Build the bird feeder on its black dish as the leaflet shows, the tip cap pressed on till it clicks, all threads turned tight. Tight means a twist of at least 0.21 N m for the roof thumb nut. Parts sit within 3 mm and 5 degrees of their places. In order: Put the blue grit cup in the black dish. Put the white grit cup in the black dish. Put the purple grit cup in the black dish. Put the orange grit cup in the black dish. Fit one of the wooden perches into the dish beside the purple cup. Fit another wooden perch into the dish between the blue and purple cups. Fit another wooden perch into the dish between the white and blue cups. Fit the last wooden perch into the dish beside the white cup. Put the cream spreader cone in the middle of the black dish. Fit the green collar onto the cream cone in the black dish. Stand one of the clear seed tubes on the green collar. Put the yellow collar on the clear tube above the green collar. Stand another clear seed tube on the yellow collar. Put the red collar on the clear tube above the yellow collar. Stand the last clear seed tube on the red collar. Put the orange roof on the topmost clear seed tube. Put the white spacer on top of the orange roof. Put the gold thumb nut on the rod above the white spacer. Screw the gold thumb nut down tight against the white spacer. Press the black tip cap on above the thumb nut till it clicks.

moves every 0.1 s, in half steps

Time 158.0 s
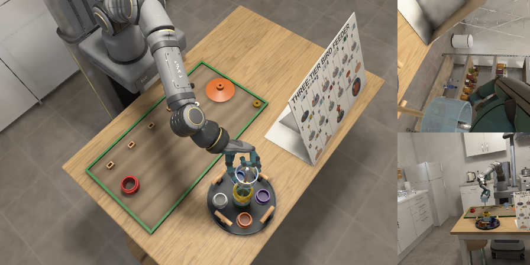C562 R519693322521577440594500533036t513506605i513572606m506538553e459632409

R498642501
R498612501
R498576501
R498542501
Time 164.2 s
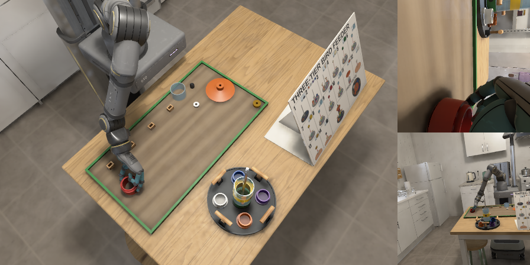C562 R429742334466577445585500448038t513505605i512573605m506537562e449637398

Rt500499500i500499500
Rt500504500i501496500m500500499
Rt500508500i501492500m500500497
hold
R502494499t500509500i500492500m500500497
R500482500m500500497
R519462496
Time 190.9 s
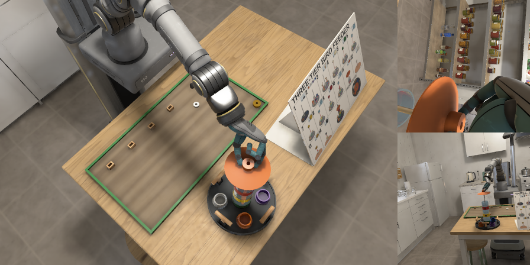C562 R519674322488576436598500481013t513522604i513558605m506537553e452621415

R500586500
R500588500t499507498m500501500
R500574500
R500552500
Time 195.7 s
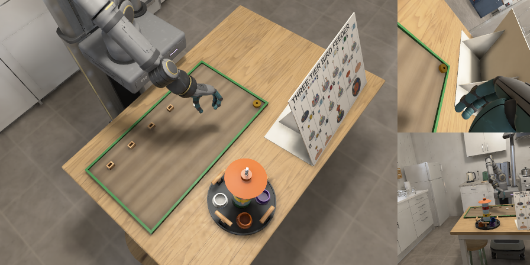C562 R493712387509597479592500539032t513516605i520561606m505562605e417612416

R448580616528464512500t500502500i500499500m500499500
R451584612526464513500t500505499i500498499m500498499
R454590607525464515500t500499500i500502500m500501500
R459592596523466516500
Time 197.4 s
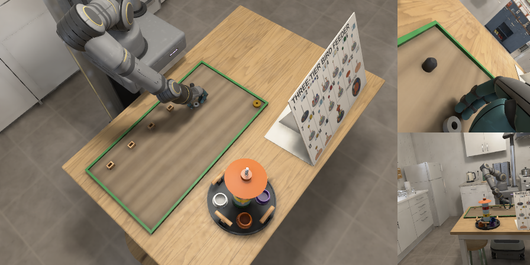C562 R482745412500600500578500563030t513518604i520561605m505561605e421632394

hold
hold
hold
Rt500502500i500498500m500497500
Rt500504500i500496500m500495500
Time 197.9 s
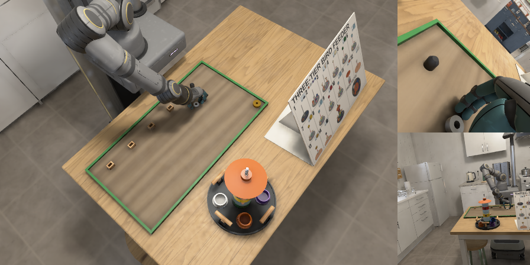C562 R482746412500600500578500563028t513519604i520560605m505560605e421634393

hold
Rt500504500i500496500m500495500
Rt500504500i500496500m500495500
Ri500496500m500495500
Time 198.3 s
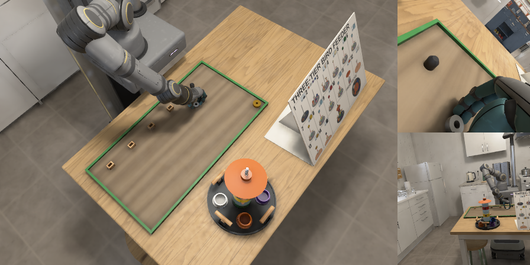C562 R482746412500600500578500563020t513521604i520555605m505553605e421633394

Rt500504500i500495500m500495500
Rt500505500i500495500m500495500
Rt499500500i500495500m500501500
Ri500495500m500501500
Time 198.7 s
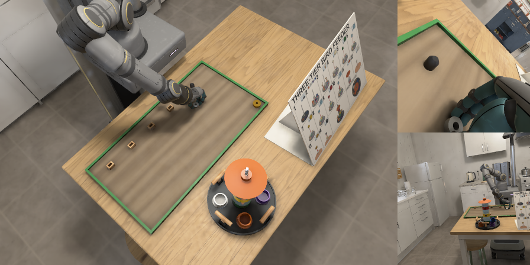C562 R482746412500600500578500563017t513521605i520550606m505551606e421633394

Rt500505499i500499499m500497499
Rt501510498i500498499m500495499
R499500498t501511498
R502490499t501510498
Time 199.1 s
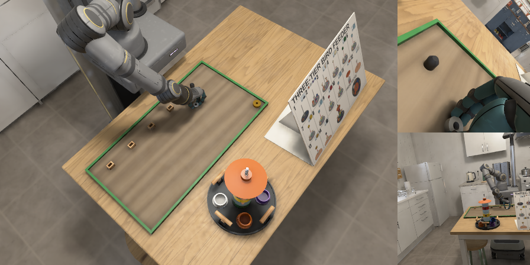C562 R482746412500600500578500563015t513523605i520550605m506550606e421633394

R501474494i499497499m500496498
R497446468500508500500t500507498i499497499
R491422438500516500500t500506499i499498499
R489406410500524500500e477432562
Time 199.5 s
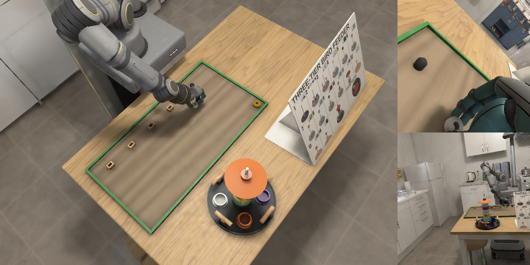C562 R481738407500600500581500559015t513522605i520550605m506550605e419628398

R487402397500528500500
R488402391500530500500t501508498
R489402389502530499500t501509498i500497499
R488402387502530499500
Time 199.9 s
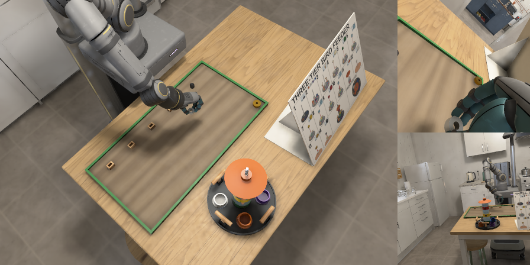C562 R479722390500600500589500546015t513523605i520550605m506550605e416618407

R489402386500530500500
R489402386500530500500
R491402388500530500500
R491400388500532500500
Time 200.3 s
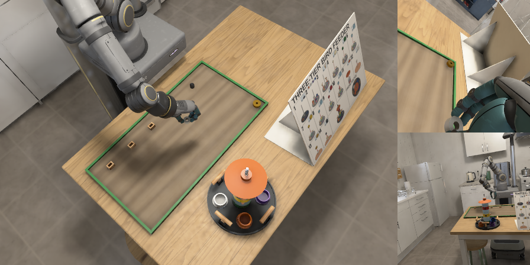C562 R478707372500600500595500530015t513523605i520550605m506550605e416615412

R492400389500530500500
R492400389500530500500
R493400391500530500500
R496398391500530500500
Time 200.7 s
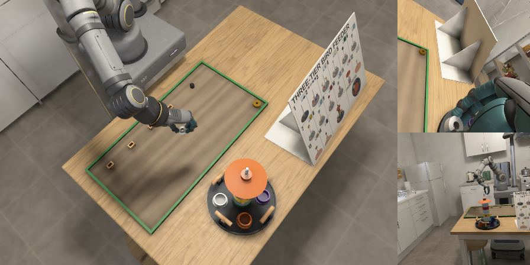C562 R477690354500600500599500514015t513523605i520550605m506550605e418615412

R497396393500530500500
R498396395500524500500
R500402401500518500500
R499430428
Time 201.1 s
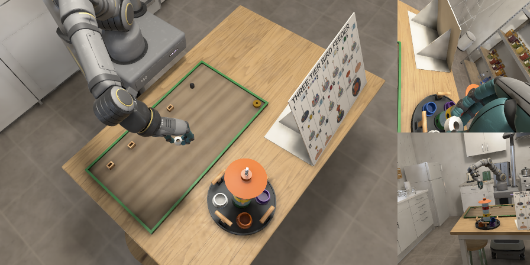C562 R477674337500600501600500501015t513523605i520550605m506550605e420619407

R502460460498506501500
hold
Rt500506499i499498500m499496499
hold
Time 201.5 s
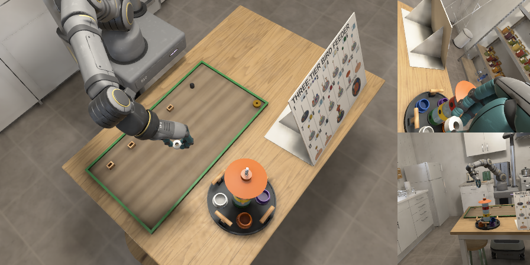C562 R477671334499600500600501499015t513522605i520551605m505551606e422621404

hold
hold
hold
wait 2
B503501500
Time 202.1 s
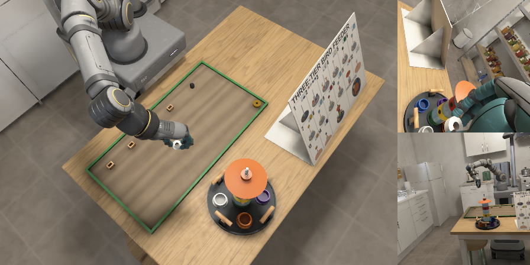C562 R477671334500600500600500499015t513522605i520551606m505550606e422621404

B513506500
R504500499 B527512500
R511502498500500500500 B540518501
B548523501
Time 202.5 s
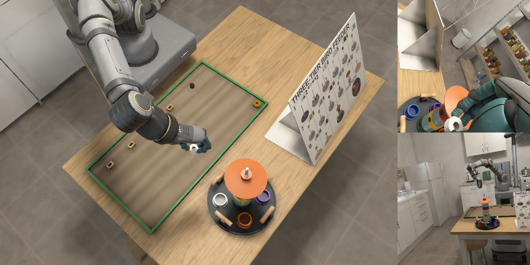C562 R490671331500600500600500500015t513522605i520551606m505550606e432621401

B553525501
B554525500
B550523500
B541519501
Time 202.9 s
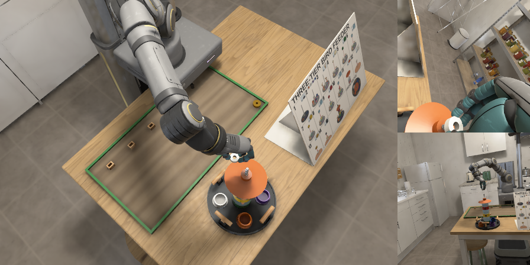C562 R514671324500600500600500500015t513522605i520551606m505550606e456621395

B529513501
R494498502 B515507500
hold
hold
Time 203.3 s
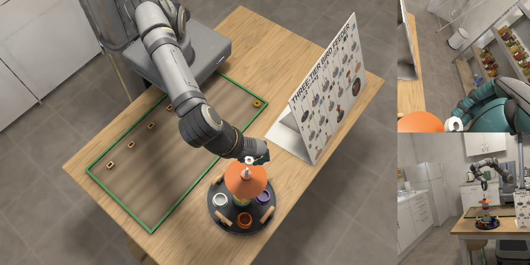C562 R519671323500600500600500500015t513522605i520551606m505550606e464621392

hold
hold
hold
hold
R500504493
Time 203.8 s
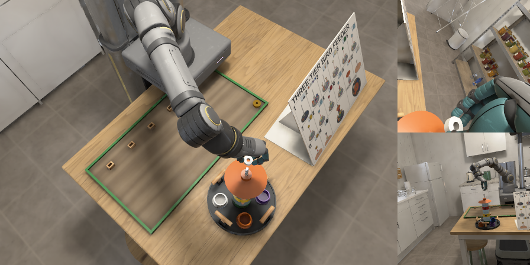C562 R519671323500600500600500500015t513522605i520551606m505550606e464621392

R500510486
R500520486
R500524490
R501528497
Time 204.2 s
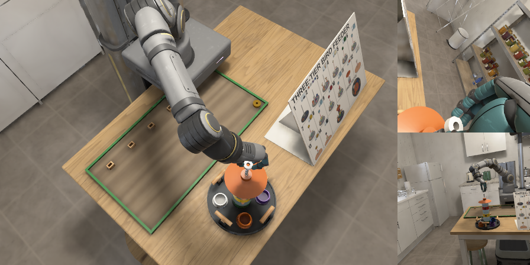C562 R519674321500600500600500500015t513522605i520551606m505550606e464623391

R500528500
R500526500
R500526500
R500542500
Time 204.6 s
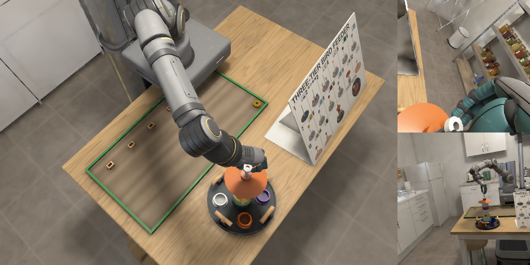C562 R519678321500600500600500500015t513522605i520551606m505550606e464623390

R500556500
R500556500
R500544500
hold
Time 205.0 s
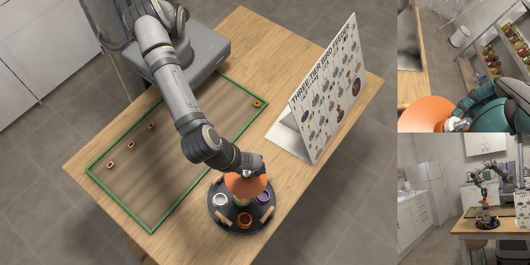C562 R519687321500600500600500500015t513522605i520551606m505550606e463625389

Rt499506498
hold
hold
hold
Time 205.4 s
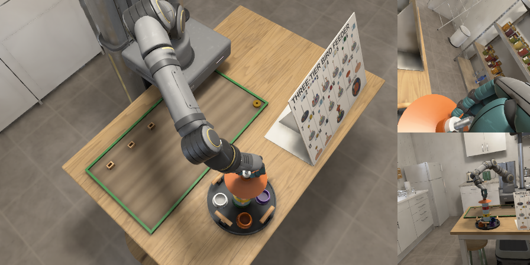C562 R519687321500600500600500500015t513522604i520550606m505550606e463625389

Rt500505499i500499499m500497498
Rt500502500i500499500m500499500
R502498499t500499500i500501500m500501500
Rt500499500i500501500m500501500
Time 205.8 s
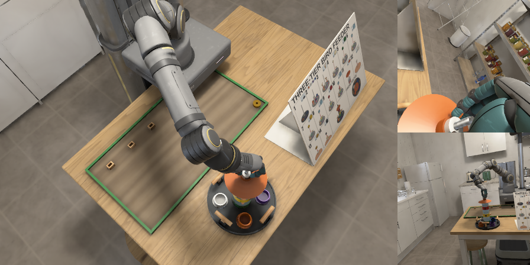C562 R519687321500600500600500500018t513521605i520551606m505551606e463625389

Rt500498500i500502500m500502500
R500496500t500498500i500503500m500503500
R500484500t500495500i500508500m500507500
R500472507500498500500t500491500i500512500m500512500
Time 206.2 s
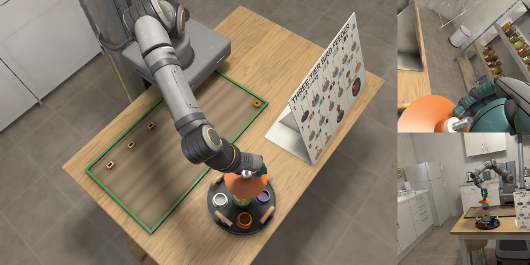C562 R519686321500600500600500500027t512517605i520557606m505557606e463625389

R506480540500492500500t500494500
R512500577500484500500t500498500
R516528608500476500500
R521548622500474500500
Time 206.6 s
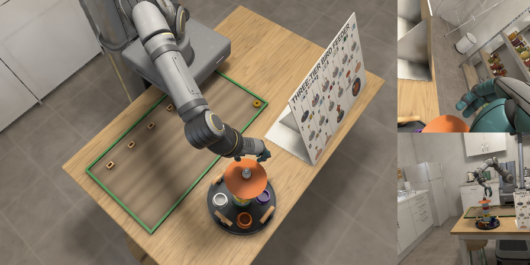C562 R521686333500600499600500508038t512514605i520565606m505565606e462620394

R520562625500472500500
R520568625501472502500
R519570623503472501500
R519572623503472501500
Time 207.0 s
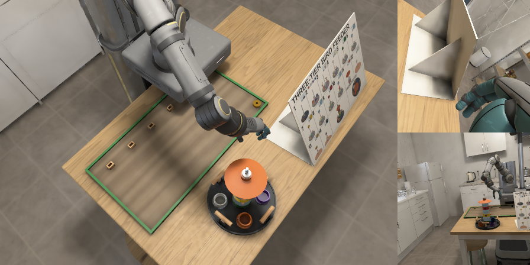C562 R524697353500600499597500523038t512514605i520565606m505565606e461615401

R519572623503472501500
R519572623500472500500
R519572623500472500500
R519572623500472500500
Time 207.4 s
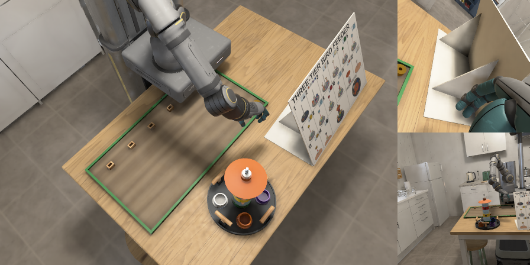C562 R527709372500600499592500538038t512514605i520565606m505565606e461613403

R519572623501472502500
R519570623501472502500
R519570623502472499500
R519572623502472499500
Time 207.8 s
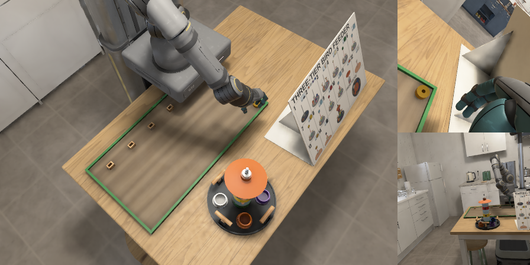C562 R530721392500600500585500552038t512514605i520565606m505565606e463615400

R520574620500474500500
R518572611500474500500
R512552581
hold
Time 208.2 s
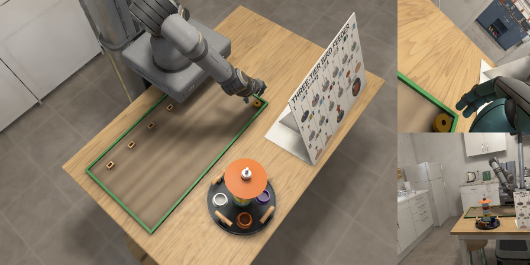C562 R533731408500600500578500562038t512514605i520565606m505565606e467621393

R502510518500496500500
R501502504
hold
hold
R519508506507500493500
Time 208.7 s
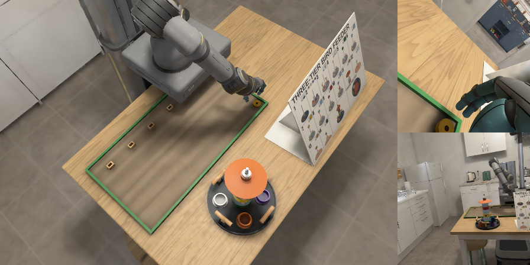C562 R533732410500600500578500563038t512514605i520565606m505565606e468622392

R537518516511500485500
R554526521517500479500
R555530523519500478500
R541536518513500484500
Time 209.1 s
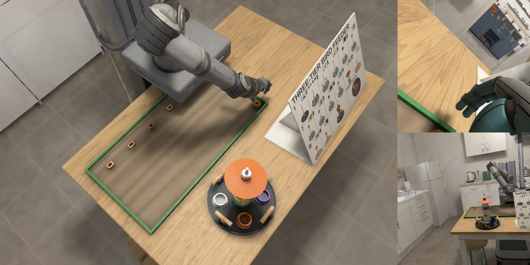C562 R540735413509599507577489563038t512514605i520565606m505565606e468632383

R524540510508500490500
R509536503
R503528501
R499516498
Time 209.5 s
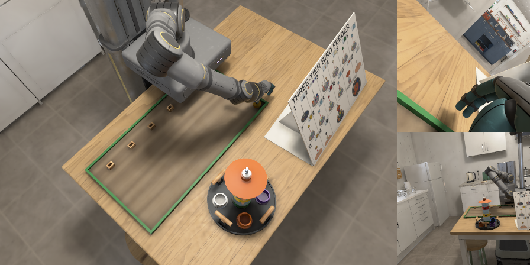C562 R543741414513599511576483562038t512514605i520565606m505565606e468641378

R496508498
R486506497
R478506496
R472506495t502498500
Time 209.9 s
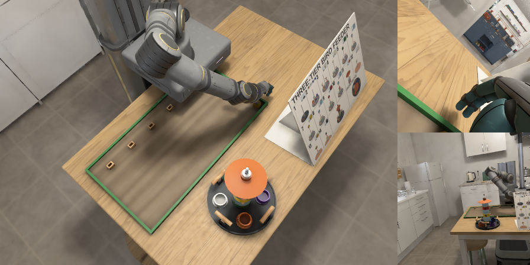C562 R541742414513599510576483563034t510518604i520565606m505565606e467641378

R471502496
R476496497t504494501
R483490497t504493501
R484486491495500506500t502494501
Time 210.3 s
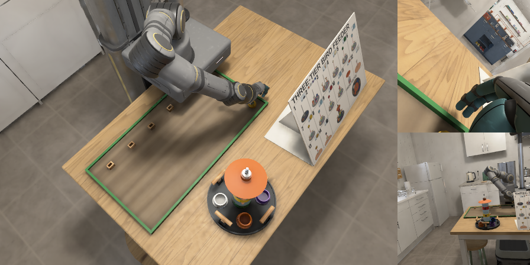C562 R538741413513599511576483562037t513515604i520565606m505565606e463641378

R481488486489500515500
R478488481483500521500t499501500
R479490480481500522500
R484492484487500516500
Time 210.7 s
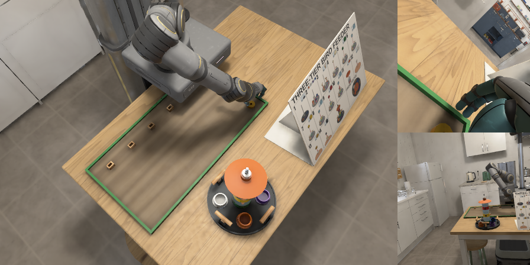C562 R534740411504600503577495563039t513513605i520565606m505565606e467632384

R492496491492500510500
hold
hold
hold
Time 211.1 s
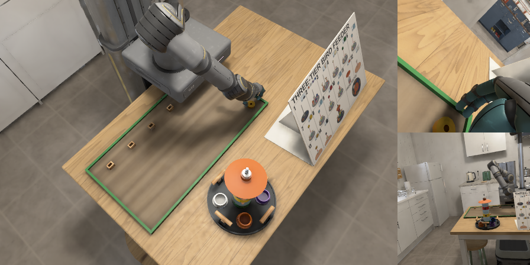C562 R533739410500600500577500563039t513513605i520565606m505565606e470628386

hold
R498516501
R498532501
R498538501
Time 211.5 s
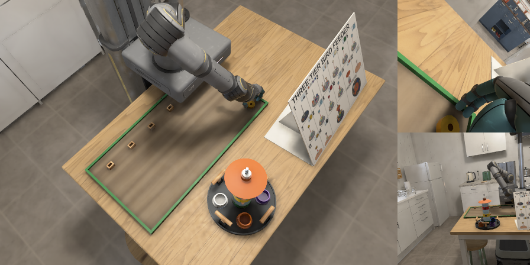C562 R533742410500600500577500563039t513513605i520565606m505565606e470630385

R500534500
hold
hold
R500504500
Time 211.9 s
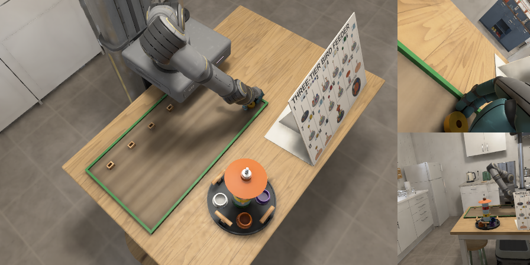C562 R533745410500600500577500563039t513513605i520565606m505565606e471634382

hold
hold
hold
Rt500505500i500495500m500494500
hold
